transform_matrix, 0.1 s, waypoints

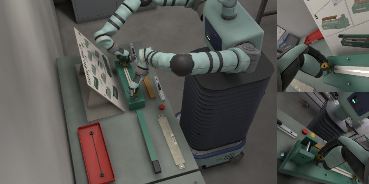R 527 -150 94, 0 0 -100, -95 31 0, 15, tips 13 24 104, 17 51 105, 3 52 105. L 531 73 94, 0 0 -100, -74 -67 0, 14, tips 13 -24 104, 18 -49 105, 4 -53 106. Base. Camera 744 1012 1245, -16 -63 -76, -96 27 -3
right matrix: -0.312 -0.950 0.001 0.527 -0.950 0.312 0.002 -0.150 -0.002 0.000 -1.000 0.094; gripper: 0.015; thumb: 0.013 0.024 0.104; index: 0.017 0.051 0.105; middle: 0.003 0.052 0.105
left matrix: 0.671 -0.742 -0.003 0.531 -0.742 -0.671 -0.001 0.073 -0.002 0.003 -1.000 0.094; gripper: 0.014; thumb: 0.013 -0.024 0.104; index: 0.018 -0.049 0.105; middle: 0.004 -0.053 0.106
base: 0.000 0.000 0.000

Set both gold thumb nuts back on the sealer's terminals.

right matrix: -0.623 -0.782 -0.001 0.527 -0.782 0.623 0.003 -0.150 -0.002 0.002 -1.000 0.093; gripper: 0.000; thumb: 0.014 0.034 0.102; index: 0.017 0.045 0.103; middle: 0.003 0.049 0.104
left matrix: 0.357 -0.934 -0.006 0.530 -0.934 -0.357 0.002 0.071 -0.004 0.004 -1.000 0.092; gripper: 0.001; thumb: 0.014 -0.032 0.103; index: 0.017 -0.043 0.103; middle: 0.003 -0.049 0.104
base: 0.000 -0.001 0.000
